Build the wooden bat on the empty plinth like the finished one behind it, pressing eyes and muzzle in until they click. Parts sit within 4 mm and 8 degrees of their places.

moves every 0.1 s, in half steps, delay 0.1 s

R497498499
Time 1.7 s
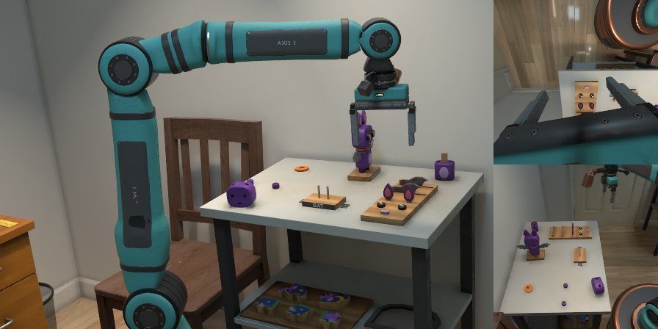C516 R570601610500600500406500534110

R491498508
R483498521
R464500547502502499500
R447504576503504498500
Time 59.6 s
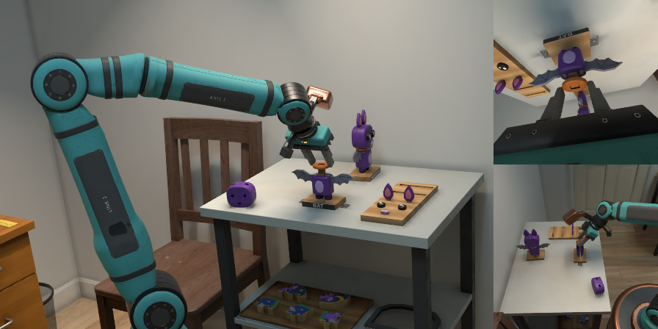C516 R541630680531583547416500555044

R499514498
R499512498
R499512498
R499512498
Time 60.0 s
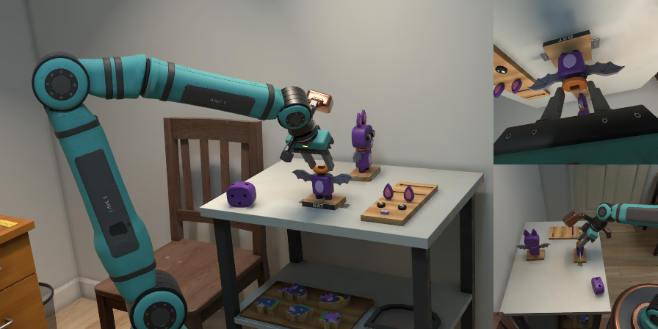C516 R541633680531583547416500555044

R499512498
R499510498
hold
hold
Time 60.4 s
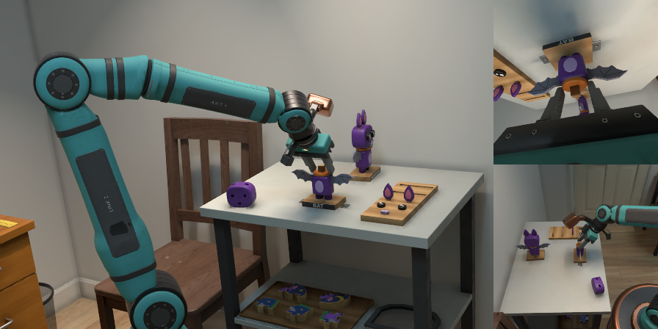C516 R541635679531583547416500555044

R497498499500500500510
R497498499500500500508
hold
R499498498
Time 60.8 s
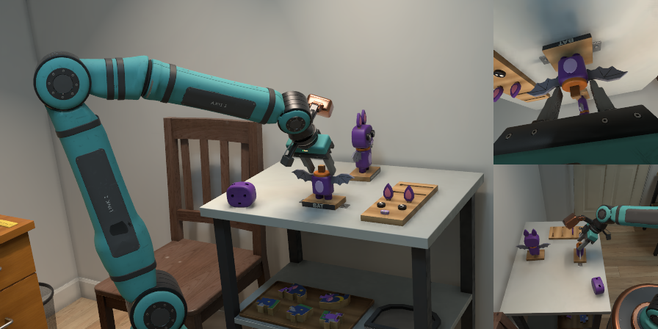C516 R541635680531583547416500555052

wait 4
R496488493
R488476486
R467456479498498501500
R442446474498496501500
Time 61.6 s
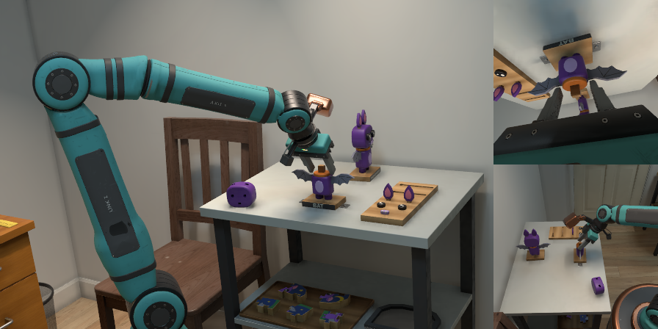C516 R541634679531583547416500555052

R410452480496492501500
R385466489494488502500
R368486503492484503500
R363498511491482504540
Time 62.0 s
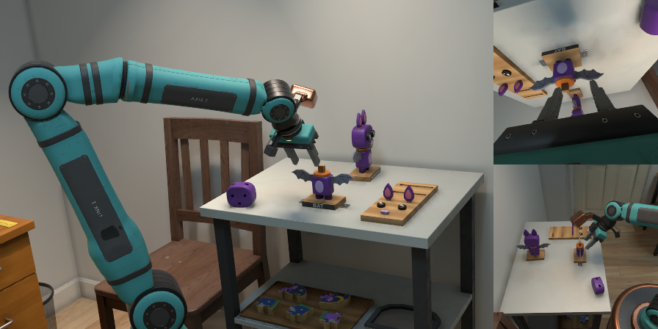C516 R528627675529584547414501552052

R365508517491482504500
R366516518491482504500
R369524523491482504500
R373532526491484504500
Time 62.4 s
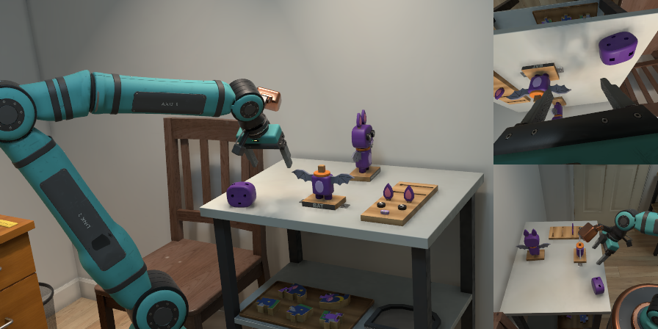C516 R505627678523587544409502542092

R393540530492486503500
R414544530495490503500
R445542526
R471534521499496503500
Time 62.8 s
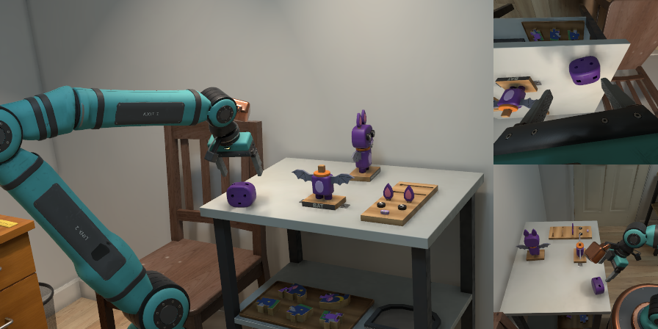C516 R486634683518589541406503535092

R489522512
hold
R501502502
hold
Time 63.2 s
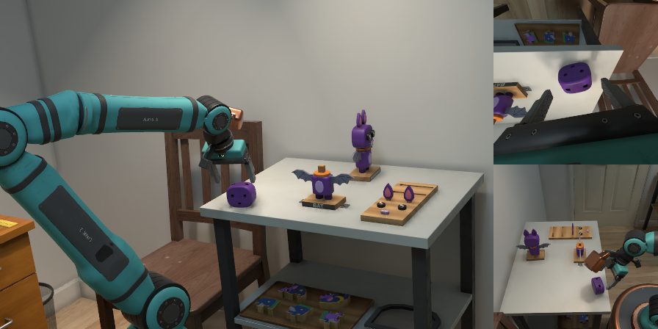C516 R482638685517590541406503533092

hold
hold
hold
R503500501
hold
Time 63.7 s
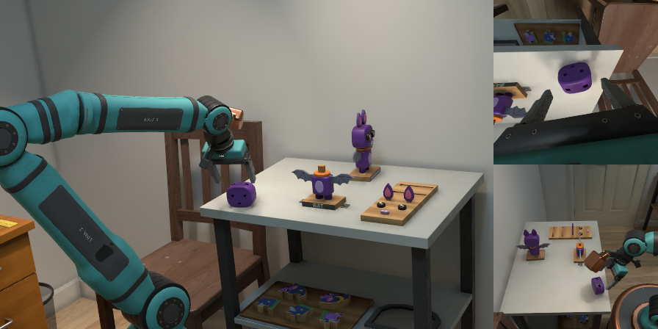C516 R482638686517590541406502533092

hold
R502500499
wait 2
R503510505
R505524511
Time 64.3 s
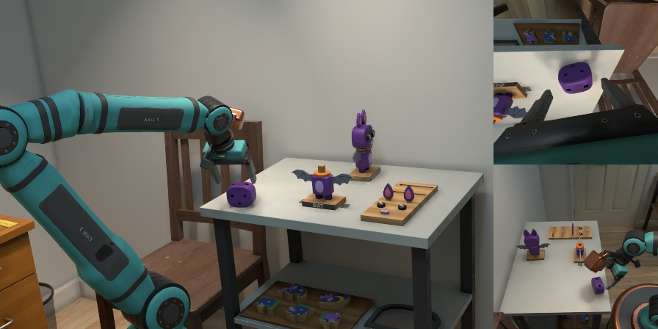C516 R482639686517589541406502533092

R508542519
R511554524
R511554524
R510548522
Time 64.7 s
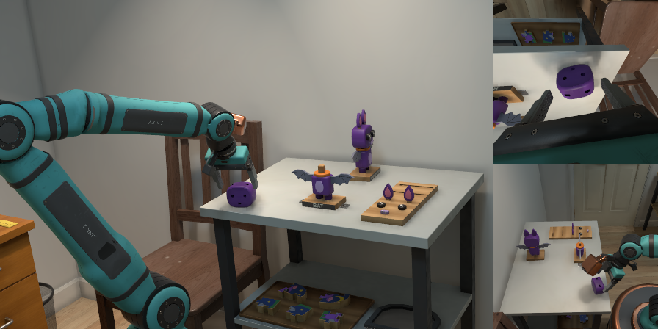C516 R483645688517590541406502533092

R507536517
R505524511
hold
hold
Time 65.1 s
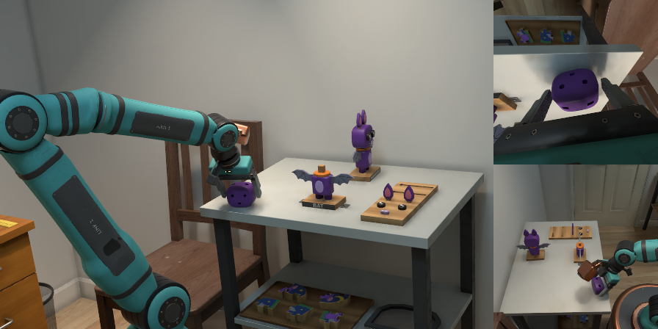C516 R485652692517590541406502533092

hold
R500498500500500500460
R500500500500500500460
R500500500500500500460
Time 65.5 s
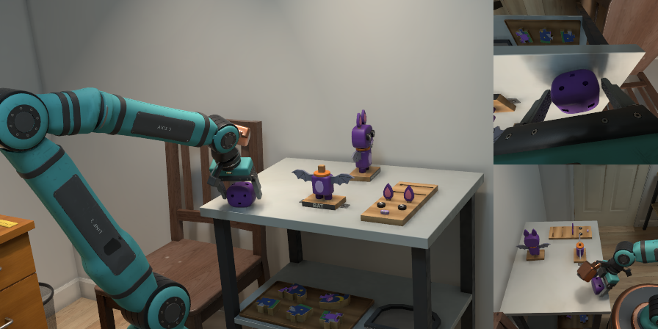C516 R485652692517590541406502533084

R499500498500500500490
R499500498500500500490
R499500498500500500490
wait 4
R502486499
R503468498
R517436496500502500500
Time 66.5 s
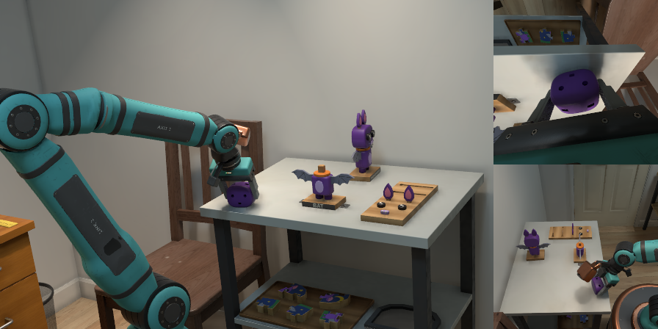C516 R485652692517590541406502533075

R531414492500504500500
R553402487500508500500
R570404483500512500500
R588412481501514502500
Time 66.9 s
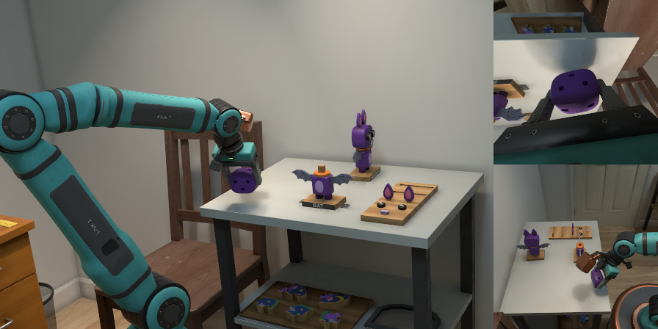C516 R489640691517590541406502535075

R598422479501514502500
R606434476501514502500
R611442473500516500500
R616452472500516500500
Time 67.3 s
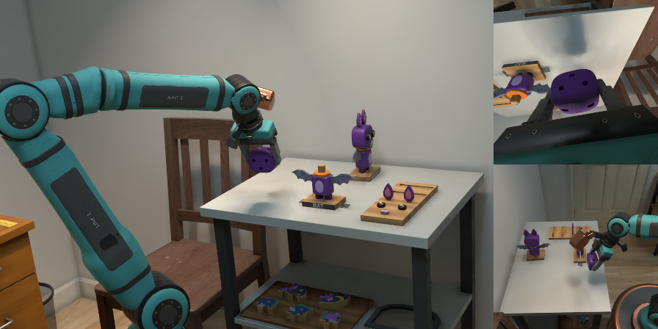C516 R505626688519590540409500542075

R617460471500516500500
R618472473500514500500
R616482472500512500500
R602498476500510500500
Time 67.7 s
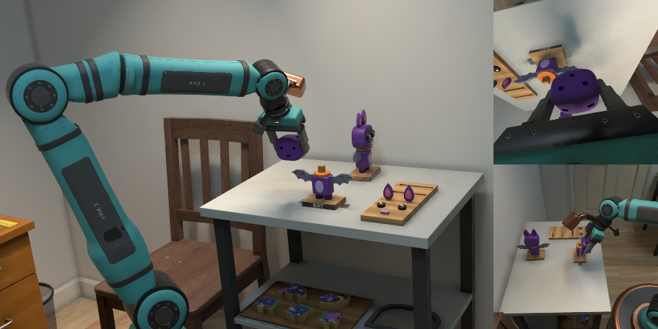C516 R525619683522590539414500550075

R581512481
R551524486
R526526492
R509518496
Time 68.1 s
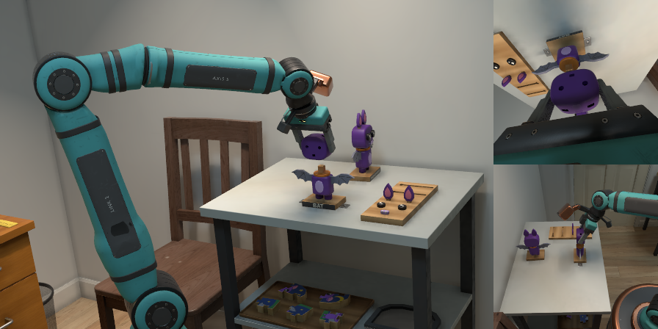C516 R540620680523590538416499554075

hold
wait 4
R496496498
R494496499
hold
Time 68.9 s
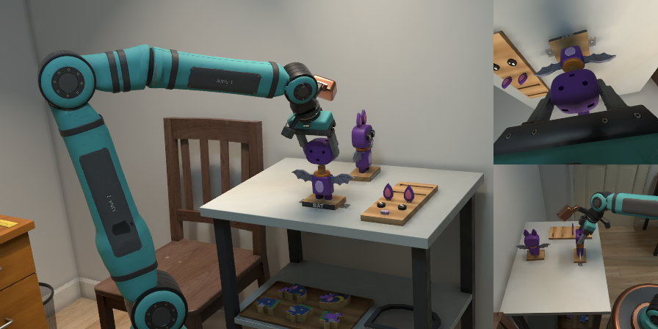C516 R541623679524590537416500554075

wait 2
R499498498
R499502498
R499506498502500499500
R499510498
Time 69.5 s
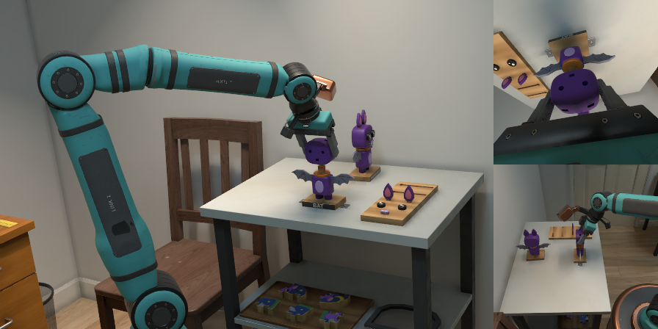C516 R541623679524590537416500554075

R497510499
R496510498
R496510498
R499510498
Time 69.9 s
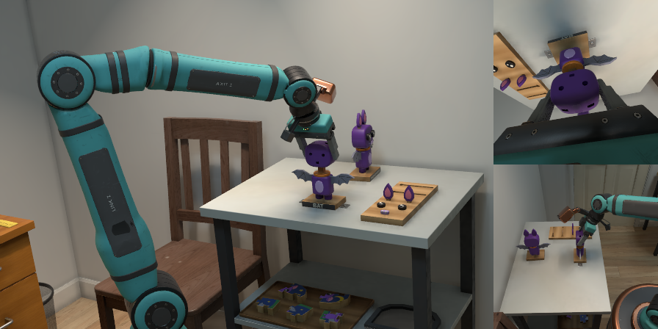C516 R541625679524589538416500554075

R499510498
R499510498
R499510498
R499510498
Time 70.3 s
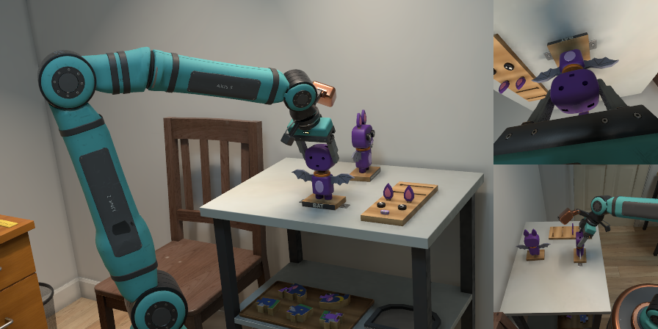C516 R541627679524589538416500554075

R499510498
hold
hold
hold
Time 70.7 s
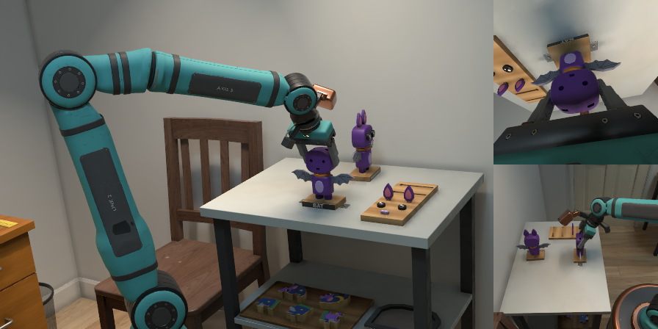C516 R541629679524589538416500554075

R497498499500500500510
R497498499500500500509
hold
R499498498
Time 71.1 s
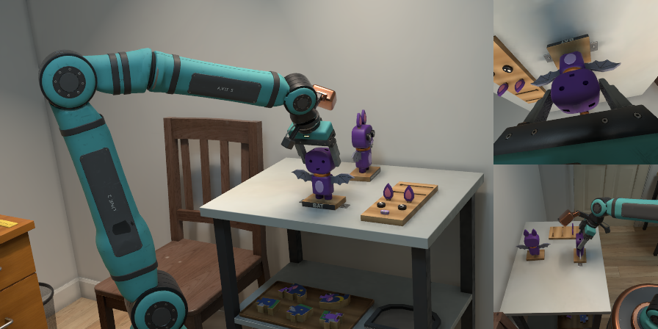C516 R541629679524589538416500554084

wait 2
R497488495
R492476488
R486452478
R482432469
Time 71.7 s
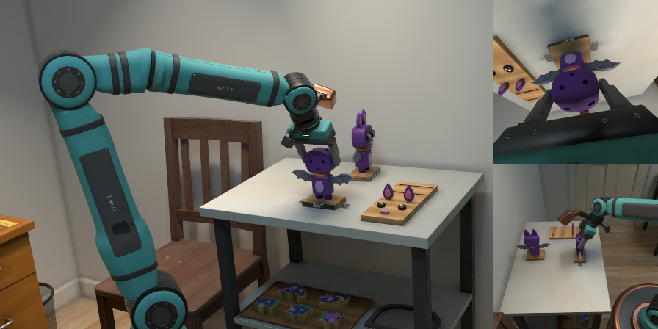C516 R541628679524589538416500554084

R488418460
R503420450
R538448441
R574480437
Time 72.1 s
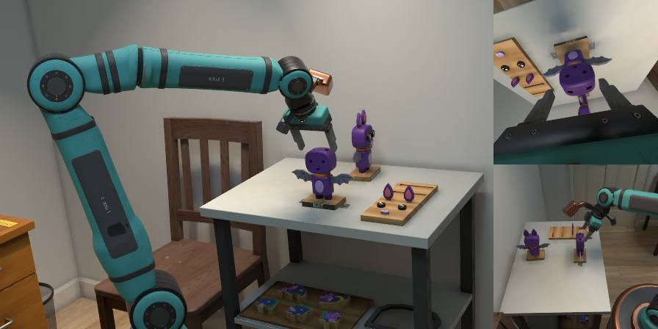C516 R539616673524589538416500554084

R600514441
R609534448498500501460
R607548456498500501460
R603558464499500498460
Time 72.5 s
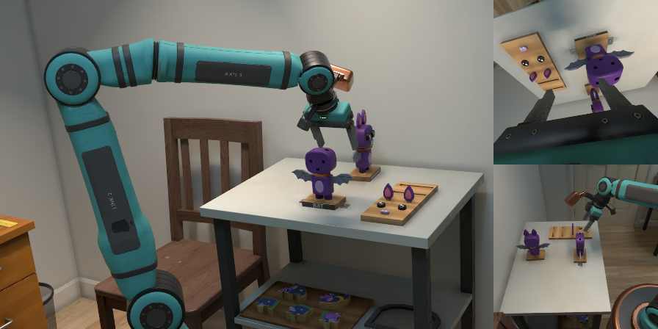C516 R553616663524589538416499554084

R598568474
R588576485499500498500
R570574494
R553568504500502500467
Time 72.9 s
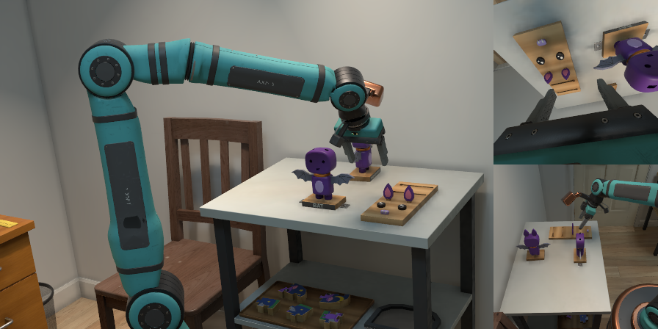C516 R571627658524590538416500554068

R530552509
R517536511
R506520506499500498500
hold
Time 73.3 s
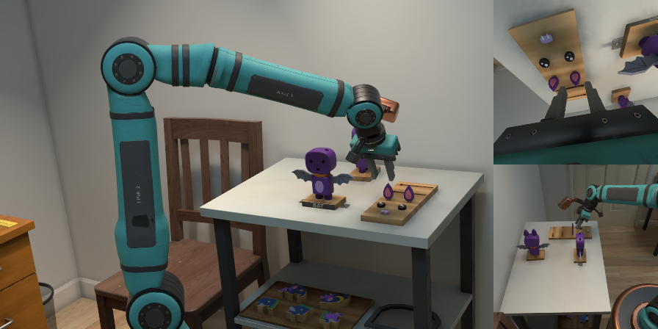C516 R578638659524590538416499554035

hold
hold
R501506504
R503518508501500502500
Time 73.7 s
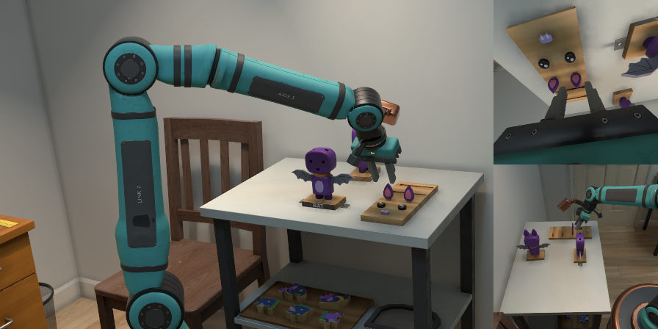C516 R579639659524590537416500554035

R507534514
R510544519
R510546519
R509540518
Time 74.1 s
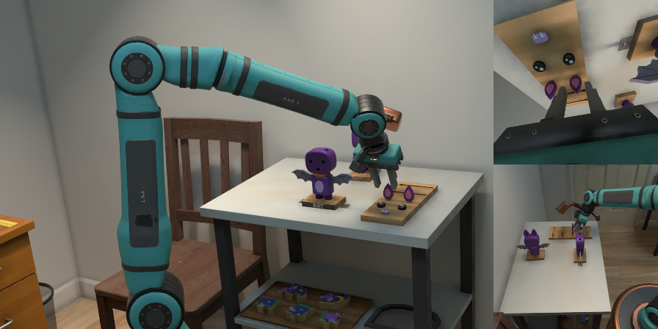C516 R580645662523590537416499554035

R505528511
R503520508
hold
hold
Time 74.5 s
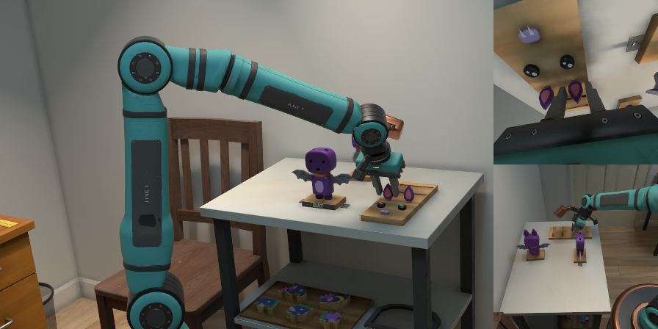C516 R582650664523590537416499554035

hold
R499498498500500500465
hold
hold
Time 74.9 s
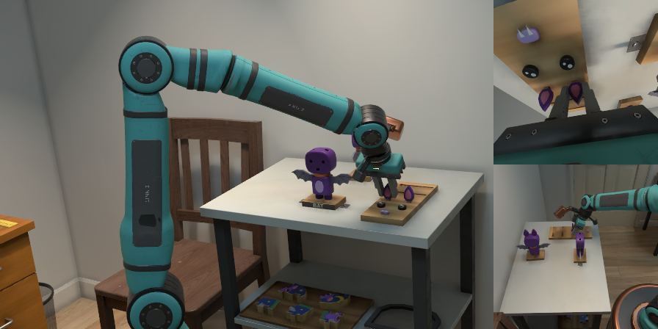C516 R582651664523590537416499554025

hold
R497498499
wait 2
R497486499
R497474499
R497458502
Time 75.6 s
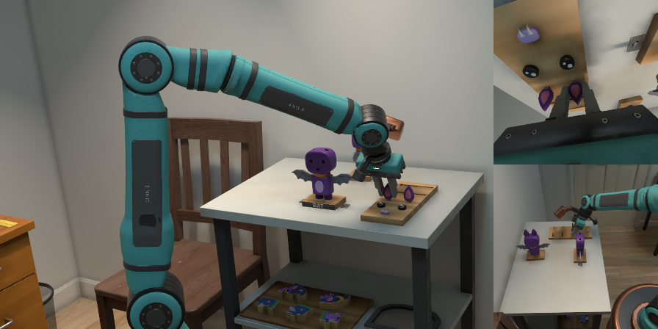C516 R582650664523590537416499554024

R494448509
R484432530
R471416550
R451406568
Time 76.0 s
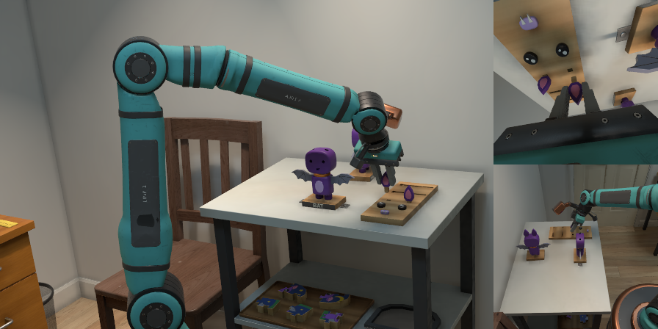C516 R581641667523590537416499554024

R439404571
R425406568
R415410560
R405414548502500499500
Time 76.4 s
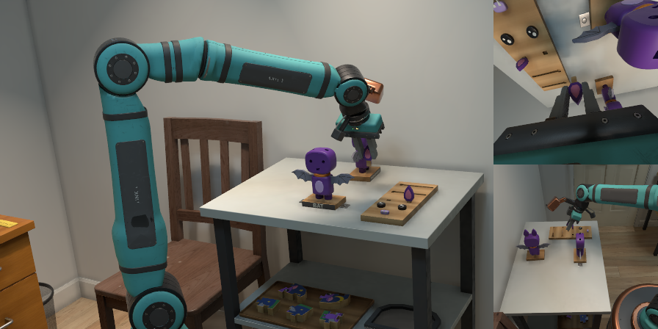C516 R570625679523590537416500554024

R396418535
R387428517
R382438503
R390458486
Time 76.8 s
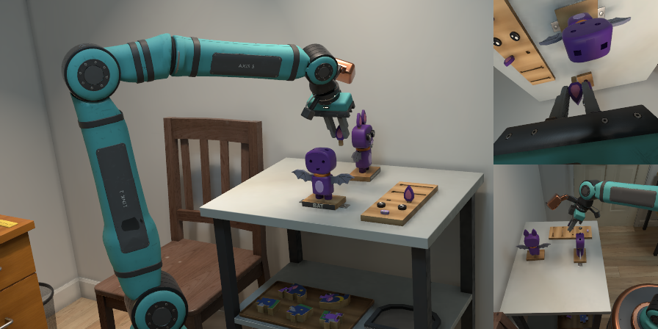C516 R553612685524590537416500555024

R405478479
R434500479
R460514486
R483516492
